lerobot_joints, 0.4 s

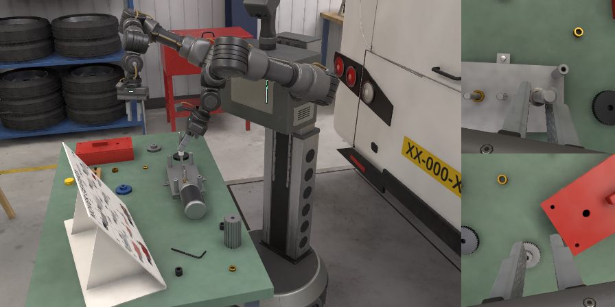R joints 129 55 -119 129 -71 14 -58, 443 -330 1004, 13 11 -99, 65 -76 0, 27. L joints 116 -8 -107 125 -60 -23 2, 415 -79 958, 41 -34 -85, -64 -77 0, 18. Torso joints 690. Base. Camera 1262 1070 1633, -62 -65 -45, -72 69 -1
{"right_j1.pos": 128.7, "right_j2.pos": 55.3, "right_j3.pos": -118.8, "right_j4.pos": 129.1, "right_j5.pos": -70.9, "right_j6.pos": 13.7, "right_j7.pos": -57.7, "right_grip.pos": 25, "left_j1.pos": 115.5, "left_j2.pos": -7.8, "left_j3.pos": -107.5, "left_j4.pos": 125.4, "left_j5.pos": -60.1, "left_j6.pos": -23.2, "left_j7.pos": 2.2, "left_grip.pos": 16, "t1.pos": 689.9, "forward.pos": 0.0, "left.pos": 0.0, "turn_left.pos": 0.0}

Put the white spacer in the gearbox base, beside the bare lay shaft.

{"right_j1.pos": 128.6, "right_j2.pos": 55.3, "right_j3.pos": -118.8, "right_j4.pos": 129.2, "right_j5.pos": -70.8, "right_j6.pos": 13.6, "right_j7.pos": -57.7, "right_grip.pos": 25, "left_j1.pos": 107.7, "left_j2.pos": -10.1, "left_j3.pos": -113.3, "left_j4.pos": 123.1, "left_j5.pos": -59.1, "left_j6.pos": -31.4, "left_j7.pos": 0.3, "left_grip.pos": 0, "t1.pos": 690.9, "forward.pos": 0.0, "left.pos": 0.0, "turn_left.pos": 0.0}
